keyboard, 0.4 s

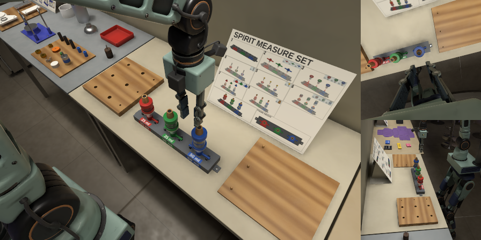R -2 470 386, 0 100 0, 75 -1 -66, 35. Base. Camera 1587, -5 78 62, 100 6 0

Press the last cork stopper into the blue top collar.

esc
